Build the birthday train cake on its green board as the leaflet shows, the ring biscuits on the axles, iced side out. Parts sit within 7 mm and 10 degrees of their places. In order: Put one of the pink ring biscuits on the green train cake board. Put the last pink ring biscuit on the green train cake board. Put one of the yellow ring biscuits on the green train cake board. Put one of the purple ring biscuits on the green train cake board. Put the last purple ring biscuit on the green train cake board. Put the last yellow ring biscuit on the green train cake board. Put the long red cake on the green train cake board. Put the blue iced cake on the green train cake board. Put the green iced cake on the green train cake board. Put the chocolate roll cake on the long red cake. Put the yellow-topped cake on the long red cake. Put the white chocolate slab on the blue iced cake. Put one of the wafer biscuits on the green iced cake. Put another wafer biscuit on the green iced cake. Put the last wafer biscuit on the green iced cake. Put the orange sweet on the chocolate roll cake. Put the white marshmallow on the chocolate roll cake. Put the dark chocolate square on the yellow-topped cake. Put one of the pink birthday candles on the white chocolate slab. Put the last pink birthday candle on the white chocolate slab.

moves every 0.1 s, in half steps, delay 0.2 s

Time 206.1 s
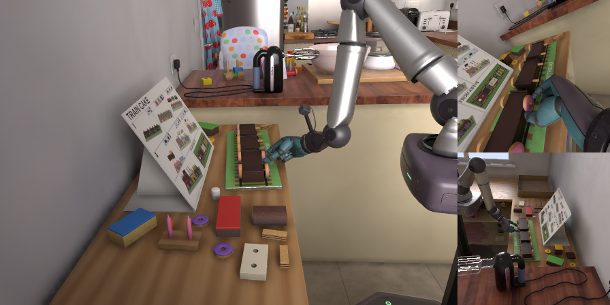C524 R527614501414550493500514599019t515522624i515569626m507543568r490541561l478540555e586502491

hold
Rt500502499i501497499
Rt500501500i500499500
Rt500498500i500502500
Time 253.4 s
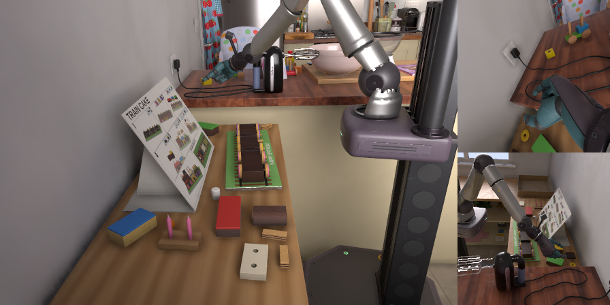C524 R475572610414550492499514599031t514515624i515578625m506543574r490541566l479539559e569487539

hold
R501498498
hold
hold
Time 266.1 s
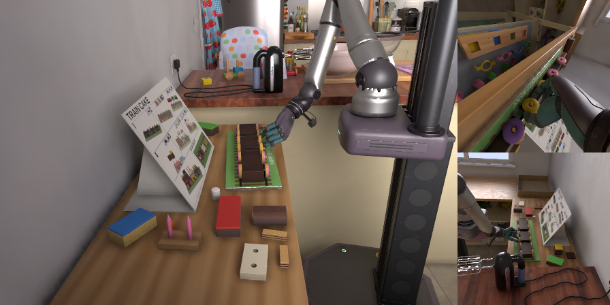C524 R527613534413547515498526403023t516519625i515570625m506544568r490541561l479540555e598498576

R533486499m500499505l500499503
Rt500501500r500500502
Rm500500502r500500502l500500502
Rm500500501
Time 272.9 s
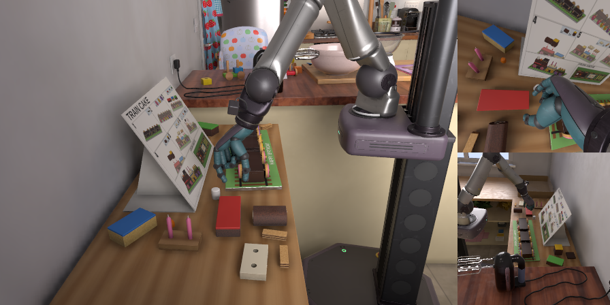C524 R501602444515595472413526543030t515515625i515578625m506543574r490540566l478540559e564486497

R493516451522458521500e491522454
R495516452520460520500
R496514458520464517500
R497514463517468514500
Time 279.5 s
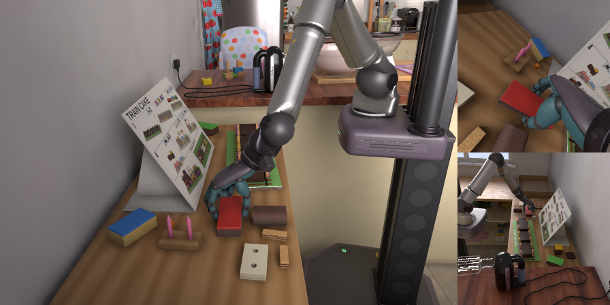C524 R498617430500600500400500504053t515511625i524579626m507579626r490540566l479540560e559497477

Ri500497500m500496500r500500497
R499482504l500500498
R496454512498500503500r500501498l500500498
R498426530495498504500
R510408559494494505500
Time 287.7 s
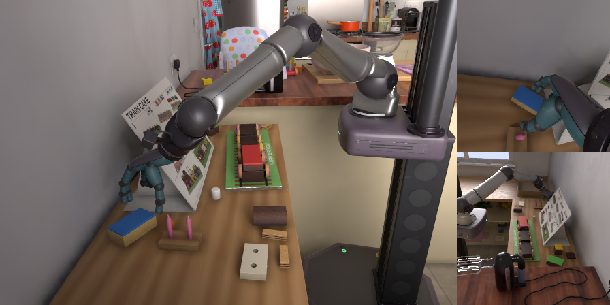C524 R449600415486597482414497551077t515501624i524593625m507593625r490540566l479539560e544523470

R485518521496506499500
hold
R499500504
hold
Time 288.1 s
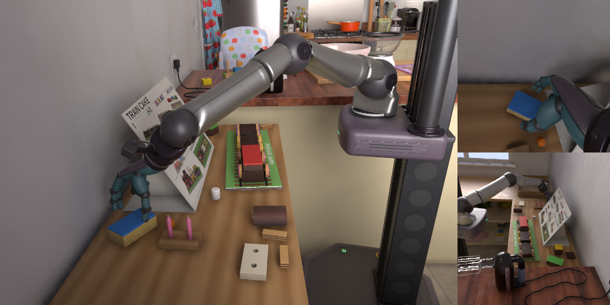C524 R442607420485597479418500558077t515501624i524593625m507593625r490540566l479539560e539531471

R502498501
hold
hold
hold
R504508501t500503500i500497500m500497500
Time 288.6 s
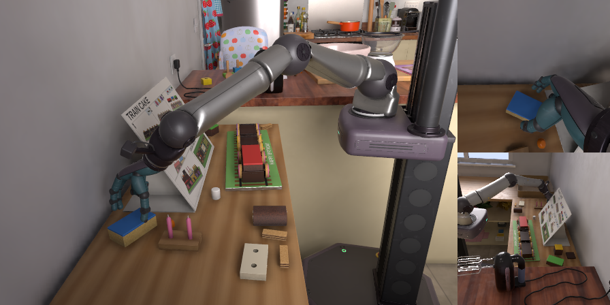C524 R441608420485597479419500558077t515501624i524593625m507593625r490540566l479539560e539532471

R504520501t500505501i500496501m500498500
R504530501t500512501i500493501m499495500r500500498l500500498
R503532502t500501500i500499500m500498500r499500500l499500500
R503532502m500499500l500500501
R503528502r500500501l500500501
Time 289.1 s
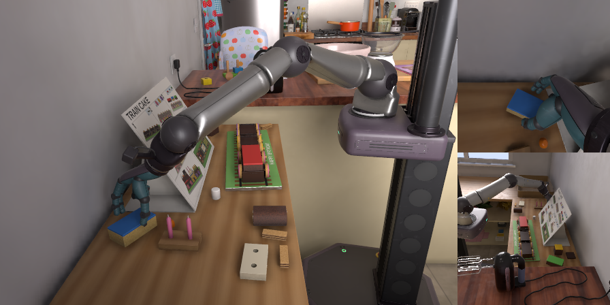C524 R441610420485597479419500558068t515506625i524588626m507591625r490540565l479539559e539533471

R503520502
hold
hold
hold
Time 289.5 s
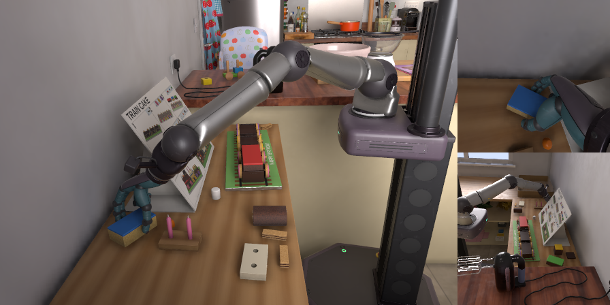C524 R442615420485597479419500558070t515504624i524589625m506589625r490540566l478539560e539535470

hold
Rt500506500i500494500m500495500
R502498501499500502500
Ri500494500m500495500
Rt500505500i500494500m500495500
Rt500504500i500495500m500495500
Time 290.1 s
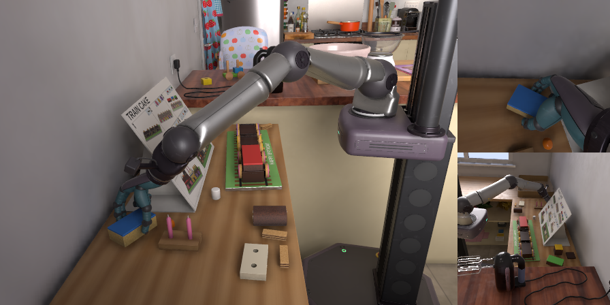C524 R442616420485597479419500558062t515508624i524585625m506586625r490540566l478539560e539536470

Rt500504500i500495500m500495500
Rt500499500i499500500m500495500
Rt500501500i500499500m500499500
Rt500505500i500498500r500500499l500500499
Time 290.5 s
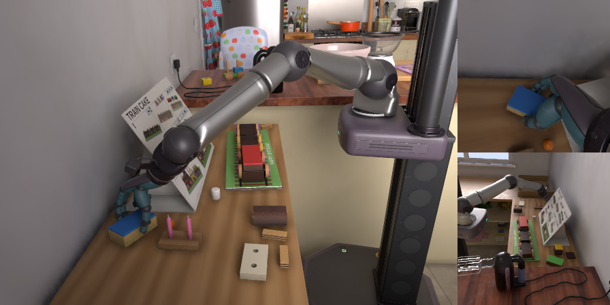C524 R441616420485596479418500558054t515512624i524580625m506580625r490540566l478539560e539535470

Rt500506500r500500497l501500497
Rm500498500
Ri500497500r500500497l501500497
R507482497502498501500r500501498l500501498
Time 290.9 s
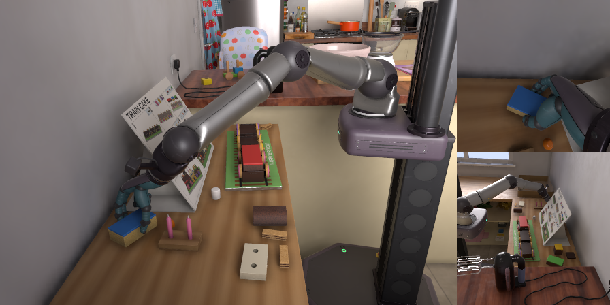C524 R441616420485596479418500558052t515512624i524580625m506580625r490540564l479539558e539535470

R514456488504494501500t500504500
R531424478505488503500t500505500r500501499e518446503
R551402473505484503500e527418510
R571398477502482504500m500497499
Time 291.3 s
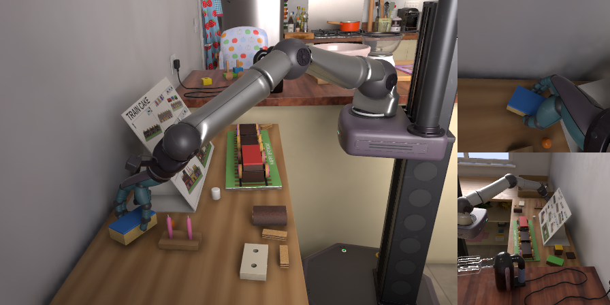C524 R442614420485597479418499557051t515513625i524579625m506579626r490541562l479540555e539534470

R581404490503480502500
R585418505502482501500
R585430522502482501500
R584444538501484498500
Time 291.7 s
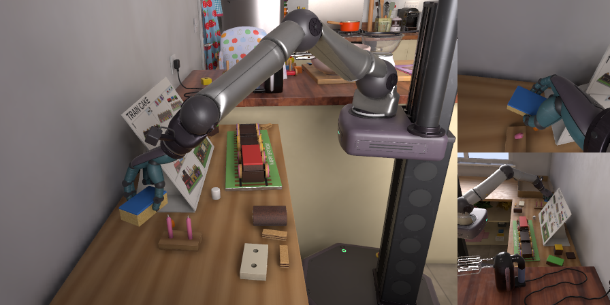C524 R453597416485597480412496548050t515514625i524578625m506579625r490541561l479540555e545518472

R582454554501484498500
R577464570501484498500t501505500i499497500
R574472585501486498500
R568480601501486498500
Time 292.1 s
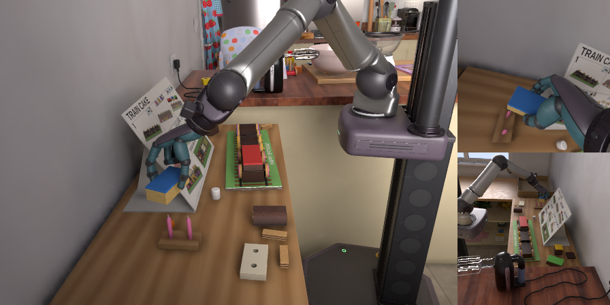C524 R467588421487597479408496539049t515514625i524578625m506578625r490541561l479540555e554501480

R564488613500486497500e554436576
R556494624500486497500e553442577
R552500631500486497500e551450573
R548504633500486500500e554456566
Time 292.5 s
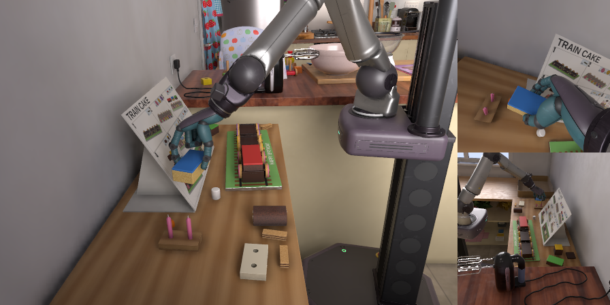C524 R478585438489597478405496531048t515515625i523578626m506578625r490541561l479540555e564488490

R544506635500486500500
R544506635500488500500
R544506635498488499500
R545506633497488500500
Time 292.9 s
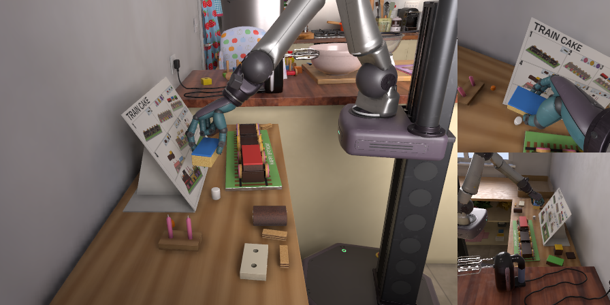C524 R485586459491597477403497524048t515515625i523578626m506578625r490541561l479540555e573480502

R548506633499488502500
R550508632499490502500
R554510630500490500500
R554512630500490500500e536490518
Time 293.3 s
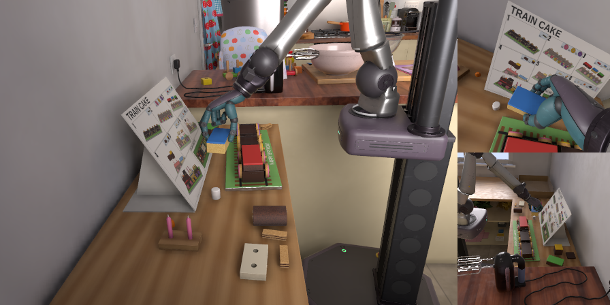C524 R493587481492597476401496517048t515515625i523578626m506578625r490541561l479540555e582476509

R555514628500490500500
R557520627500490500500
R559526626500490500500
R558536618500488497500
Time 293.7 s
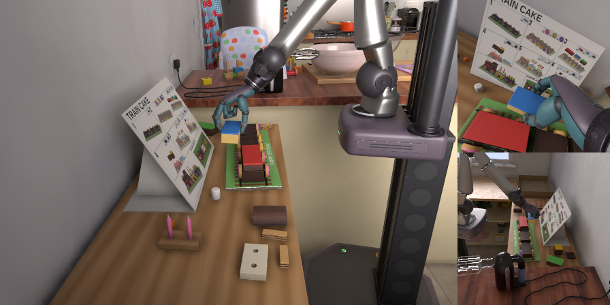C524 R502589502493597475401496511048t515515625i523577626m506578625r490541561l479540555e589473513

R556546604499488494500t499503499i500497499m500498500
R547552583499488494500
R535550557499490494500
R523538534
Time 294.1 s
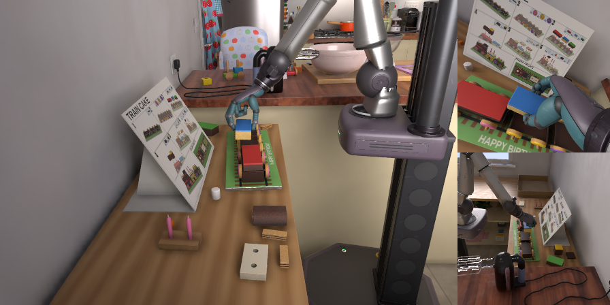C524 R511595521497597475400498504048t515515625i523577625m506578625r490541561l479540555e588474517

R513522517500496497500
Rt501504500i500499500m500499500
hold
hold
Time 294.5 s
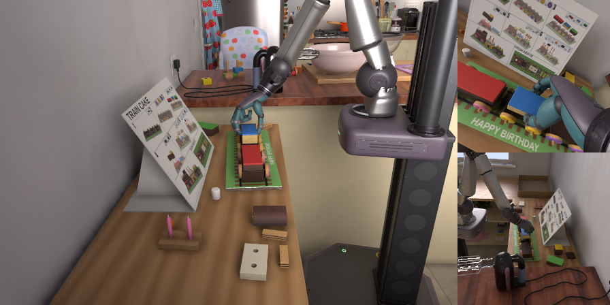C524 R515601527500597474400500501047t514514624i523577625m506577625r490541561l479540555e581476521

Rt501505500i500497500m500498500
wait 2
R501500498503502500500
R501506496504502498500
R501510496
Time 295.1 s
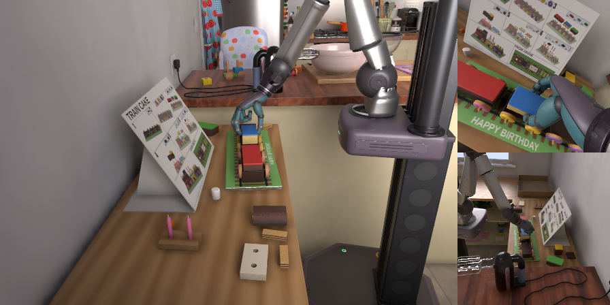C524 R515602527500597474400500500047t515515625i524577625m506577626r490541561l479540555e580477521

R501514498503502500500
R502514501
R503514502
R503510502
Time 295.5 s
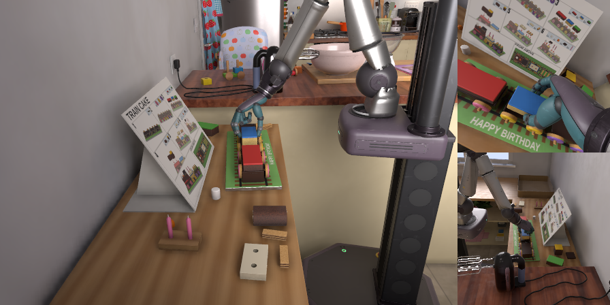C524 R515603527500597476400501502047t515515625i524577625m506577626r490541561l479540555e579477521

hold
R502500501
hold
hold
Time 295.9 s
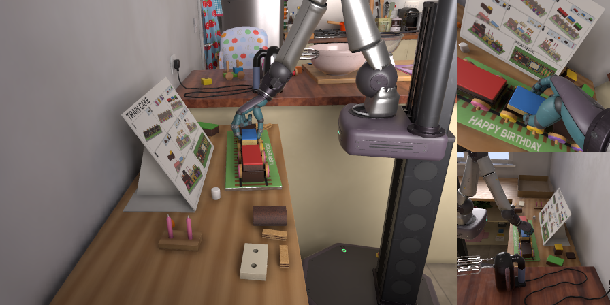C524 R515605527500597476400501502047t515515625i524577625m506577626r490541561l479540555e577478521

hold
hold
Rt500502500i500499500m500499500
Rt500501500i500500501m500499500
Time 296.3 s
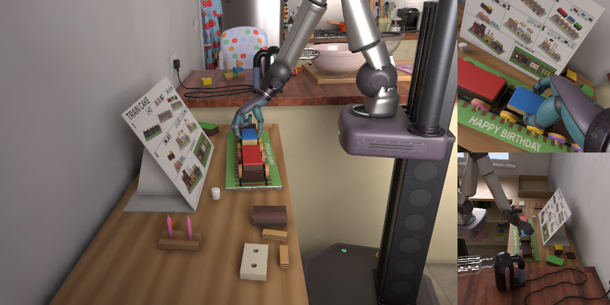C524 R515605527500597476400501502047t515515625i524577625m506577626r490541561l479540555e577478521

Rt500498500i500502500m500502500
Rt500496500i500504500m500505500
Rt500491500i500509500m500511500r500500501l500500501
Ri500508500m500508500r500500502l500500502
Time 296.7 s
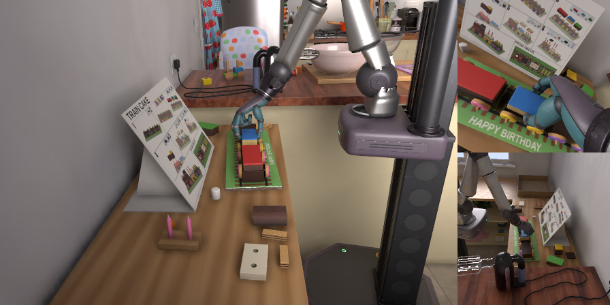C524 R515605527500597476400501502049t515514625i524578626m507578626r490541561l479540555e577478521

Rt500496500r500499503
Rr500499503l500500502
R503490500t500494500i500507500m500506500
R503468500r500500502l500500501
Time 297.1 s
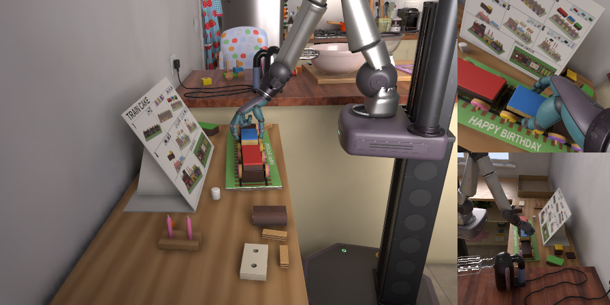C524 R515605527500597476400501502065t515506625i524586626m507587626r491540564l479540557e577478521

R498446506500496503500
R490436520501486508500l501499501
R477440542503474512500
R459454567504464515500l500499501
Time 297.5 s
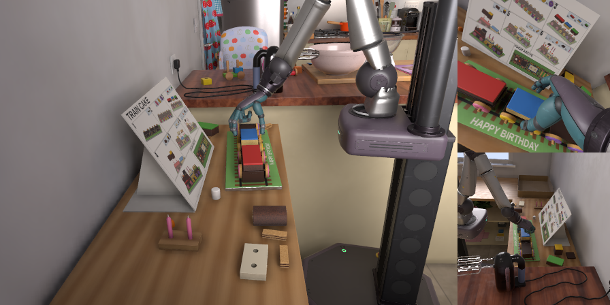C524 R514600527500597476400500501077t515501625i524593626m507593626r491540566l478540558e581476520

R445472586507458515500
R438492601509456514500
R433506604509456511500
R434514603509456511500
